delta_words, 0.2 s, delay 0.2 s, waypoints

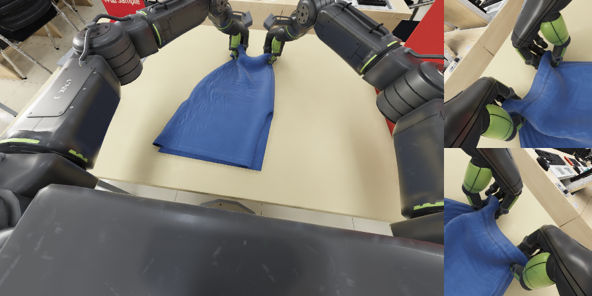R 173 413 566, -3 100 -5, -28 4 96, 4, tips 16 42 122, 20 61 125, 3 61 124, -13 56 122, -28 58 109. L 57 413 589, 1 100 -6, -66 -4 -75, 1, tips 17 -45 121, 22 -61 125, 4 -60 126, -13 -55 122, -28 -57 110. Base. Head 9 63. Camera 428, 0 89 45, 100 0 0

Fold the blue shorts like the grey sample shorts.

R right 6 up 29 near 7 tipaway 0 close 4t504528485i500481493m501490496r500499500l500500500 L left 7 up 27 near 4 tipnear 1 tipleft 1 close 1t502473485i497522491m501511495r500501500l500501500 B500500500
